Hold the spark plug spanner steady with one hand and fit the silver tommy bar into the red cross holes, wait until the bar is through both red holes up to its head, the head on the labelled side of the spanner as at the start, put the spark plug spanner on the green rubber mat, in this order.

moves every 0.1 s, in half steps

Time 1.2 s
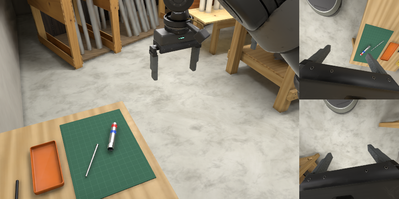C538 R611616486500600500409500459110e672526463 L514598404500600500409500459110e533523344

R500500500500500500460 L500500500500500500460
R490504488488502508460 L486510496500504500460e500500498
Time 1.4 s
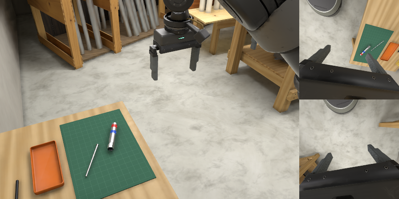C538 R611616486500600500409500459109e672526463 L514598404500600500409500459110e533523343

R471512471469504519460 L464528489502508500460e498502496
R457516457453508527460 L441546482502514500460
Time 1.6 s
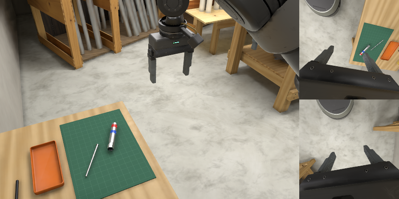C538 R608617482492599487409487461080e675528468 L509601402500600501407500462084e533523343

R451518453447508532460 L425560476502518500460
R449514451447508534460 L415568472504520502460
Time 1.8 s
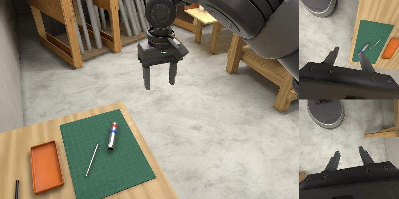C538 R603619477481593470410471468051e679535476 L502607400501600501405501468055e530526343

R449512451445508534472 L413570471504520502473
R451510451445508534500 L413568471504520502500
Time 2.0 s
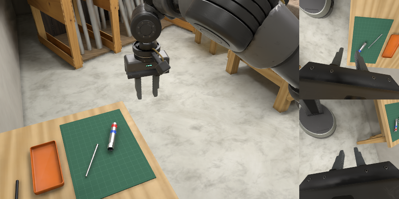C538 R597620472470584454413456477030e683544485 L493614397500600503403501475036e526530342

R453510453445510532500 L413566473502520502500
R453508455445510532500 L413566475504520502500
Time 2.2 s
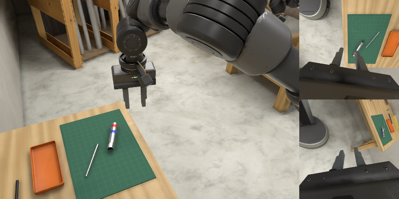C538 R593621468460571441418444489030e686555492 L484621394501600504402501482036e523535342

R451508455445508534500 L413568473504520502500
R451506455445508534500 L413570471504520502500
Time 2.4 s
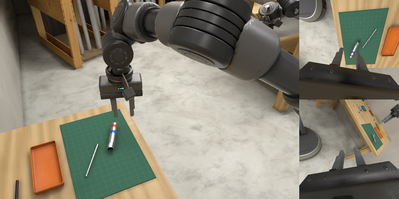C538 R589622465454558433422437499030e688568496 L478626392501600505401501487036e520540344

R451506457445510534500 L413570471504520502500
R453504461445510534500 L413568473504520502500
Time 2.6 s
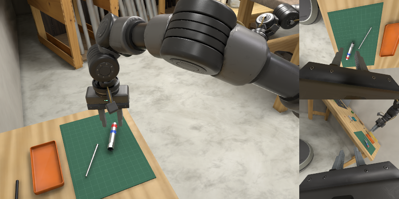C538 R584622460446540426430430513030e689582499 L469633389501600506400502494036e517544346

R455506461445510534500 L413568473504522504500
R455504459445508534500 L417570474502520504500
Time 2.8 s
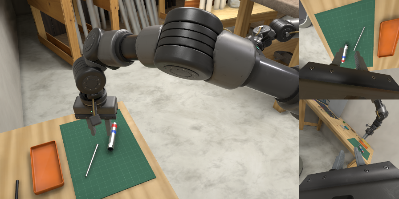C538 R580623457441519422439426528030e688597499 L461640386501600507400501501036e514550350

R453502457447510534500 L423574474502518502500
R444496450451508531500 L443570482502512502500
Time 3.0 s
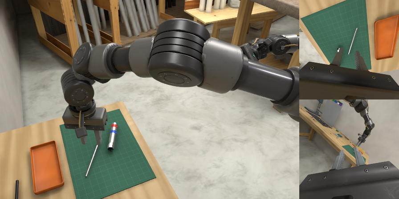C538 R574623451437493423450427547030e686611495 L451649383501600507400501509036e511556355

R434490438457508527500 L470564491502506502500
R436484432471504519500 L490544498502502502500
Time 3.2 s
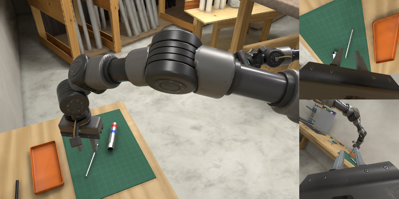C538 R567622445437478426457430558030e681623489 L449655382501600508401500511036e509562357

R446482438
R467484459496502502500
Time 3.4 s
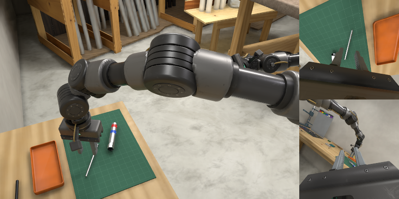C538 R563621440437474427458431560030e675627484 L449657382501600508401500511036e509564357

R485492482
hold
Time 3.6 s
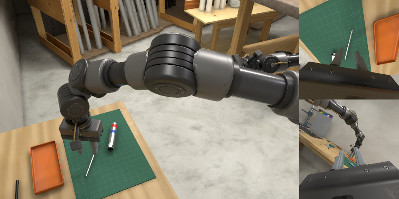C538 R561620438437474427459432560030e673627483 L449656382501600508401500511036e509564356

L502500500
hold
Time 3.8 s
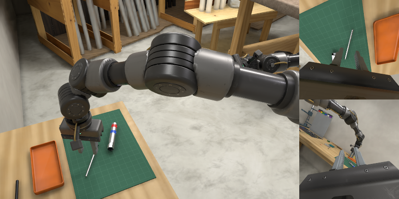C538 R561620438436474427459432560030e673627483 L449656382501600508401500511036e509564356

L502504498
L502520502
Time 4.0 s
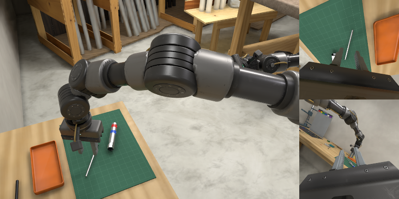C538 R561620438436474427459432560030e673627483 L449657382501600508401500511036e509564356

L504538502500500500484
L502550500
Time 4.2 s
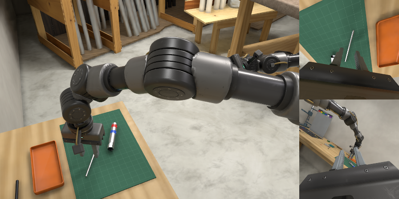C538 R561620438436474427459432560030e673627483 L450661382501600508401500511032e508566356

L502548500
L500536500
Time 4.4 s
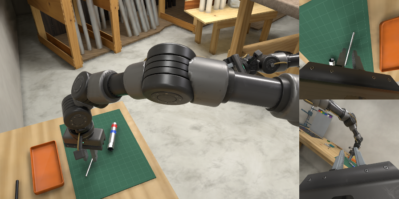C538 R561620438436474427459432560030e673627483 L450666382501600508401500511020e507569357

L500524500
hold
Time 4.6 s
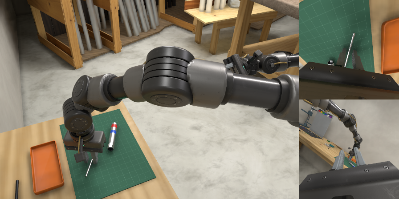C538 R561620438436474427459432560030e673627483 L450668382501600508401500511020e507571357

hold
L500498502500500500480
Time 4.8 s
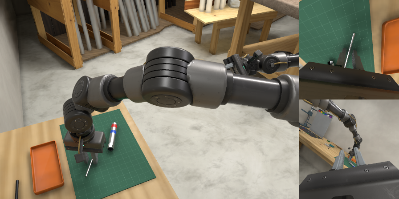C538 R561620438436474427459432560030e673627483 L449668382501600508401500511020e507571357

L502500500
hold
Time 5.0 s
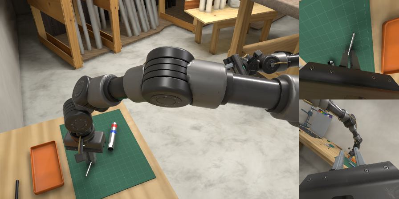C538 R561620438436474427459432560030e673627483 L450669383501600508401500511005e507571357

hold
hold
hold
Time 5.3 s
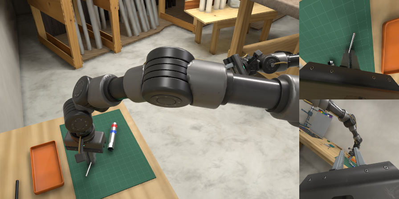C538 R561620438436474427459432560030e673627483 L450669383501600508401500511005e507571357

L502470502502502500500
L510444508504504500500
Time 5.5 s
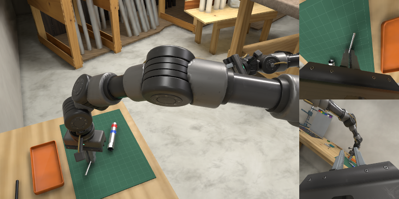C538 R561620438436474427459432560030e673627483 L450665383501600509401500512005e507570357

L541434525512516500500
L575444542520528499500
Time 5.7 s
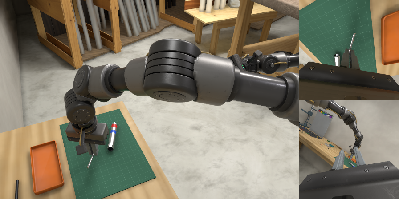C538 R561620438437474427459432560030e673627483 L454659386501599514402499518005e508564353

L596454553528536497500
L602462557530538497500e517482413
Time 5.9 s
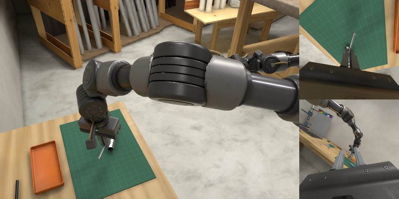C538 R561620438437474427459432560030e673627483 L462655390503598521404497527005e510561344

L602466557532538497500e518492421
L604466557532538497500e516502430
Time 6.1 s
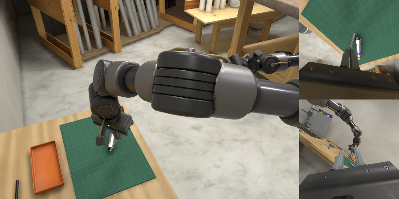C538 R561620438437474427459432560030e673627483 L474651397508594533409493541005e512559335

L604462557532538497500
L604462557530540497500
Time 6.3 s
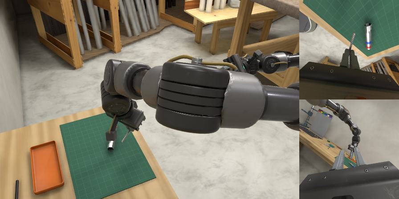C538 R561620438437474427459432560030e673627483 L482649401512591539414490549005e514560329

L606464557530540497500
L606464557530540497500
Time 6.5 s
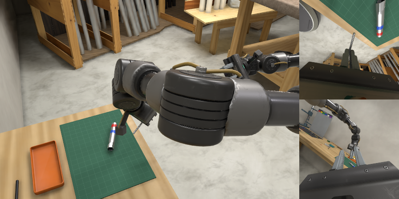C538 R561620438437474427459432560030e673627483 L495644408520586548423483562005e514562325

L606462555532538497500
L604462553532538497500
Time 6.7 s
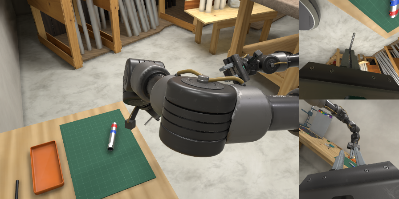C538 R561620438437474427459432560030e673627483 L505640414527580553432477569005e515563322

L606462553532540497500e498520490
L606462555532540497500
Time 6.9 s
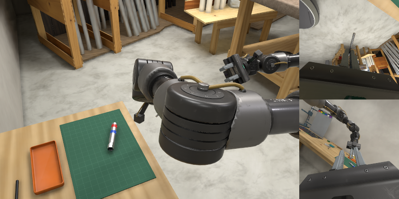C538 R561620438436474427459432560030e673627483 L516637419535574557441470575005e515566321

L608462555532540497500
L606462553532538497500
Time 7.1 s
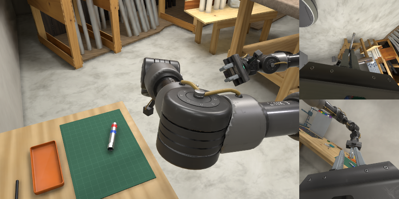C538 R561620438436474427459432560030e673627483 L526633424543568560452462579005e514569321

L603462549530538497500e483548519
L597464547528536497500e485516532
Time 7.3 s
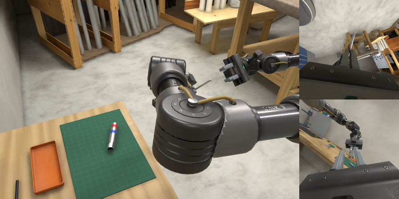C538 R561620438436474427459432560030e673627483 L534630428549563560459456580005e512574323

L581470540524530497500e489488536
L563478530520522499500e495476536
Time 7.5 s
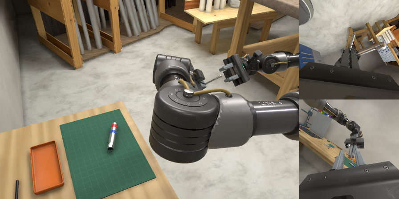C538 R561620438436474427459432560030e673627483 L544626433558556559469448580005e511572327

L537486517512512500500e497488518
Le498498508
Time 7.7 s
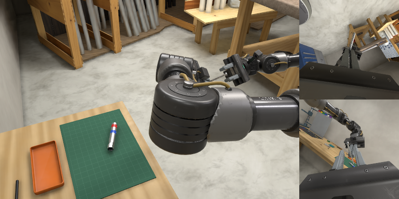C538 R561620438436474427459432560030e673627483 L547625434559555559472445579005e511570329

hold
hold
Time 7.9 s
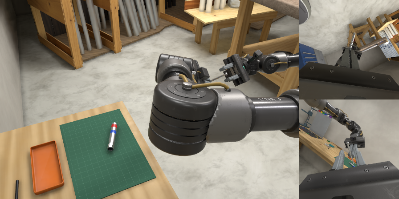C538 R561620438436474427459432560030e673627483 L547625434560554559472445579005e511571329

hold
hold
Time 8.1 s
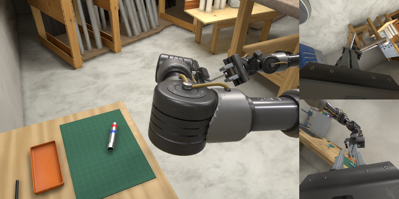C538 R561620438436474427459432560030e673627483 L547625434560554559472445579005e511571329

R488494484
R475488467500502500488
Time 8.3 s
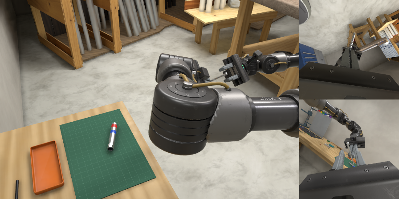C538 R560619436436474427459432560030e673627483 L547625434560554559472445579005e511571329

R467484459
R471488465 L500500500
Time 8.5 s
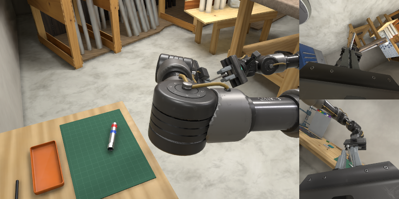C538 R557618433436474428459432561018e669626481 L547625434560554559472445579005e511571329

R483492480
hold
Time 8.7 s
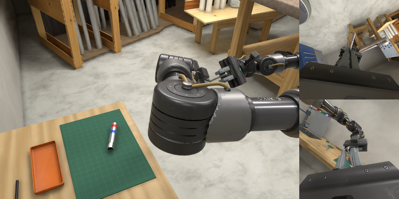C538 R555617431436474428459432561018e667626480 L547626434560554559472445579005e511571329

hold
R500500500500500500482
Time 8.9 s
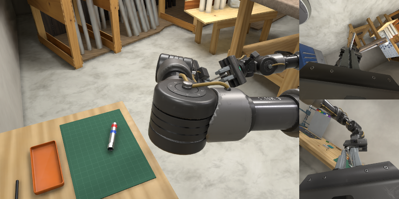C538 R555617431436474428459432561011e667626480 L547625434560554559472445579005e511571329

hold
hold
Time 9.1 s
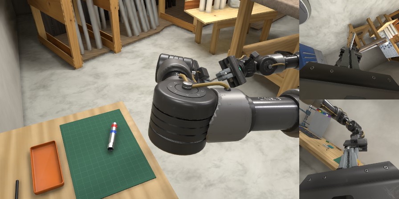C538 R555617431436474428459432561005e667626479 L547625434560554559472445579005e511571329

hold
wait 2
L502500500500502500521
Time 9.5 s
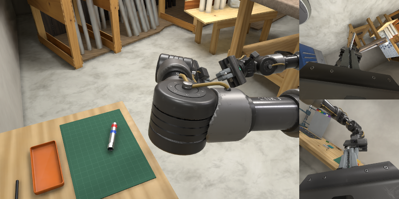C538 R555617431436474428459432561005e667626479 L547625434560554559472445579005e511571329

hold
hold
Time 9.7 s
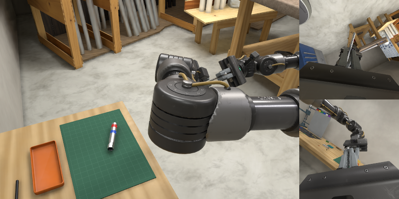C538 R555617431436474428459432561005e667626480 L547625434560554559472445579012e511570330

hold
L500498500
R502498500
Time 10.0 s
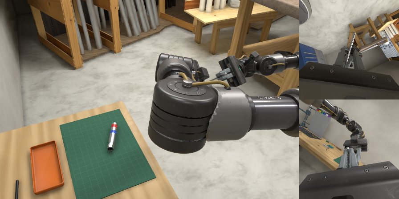C538 R555617431436474428459432561005e667626479 L547625434560554559473445579026e511570330

L488492490
L469482475500502502500
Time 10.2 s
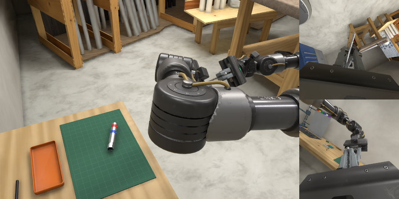C538 R555617431436474428459432561005e667626480 L546625434560554559473445579026e511571329

R498500504492498490500 L449484461502514512500
R492502510477496477500 L431502458503528524500
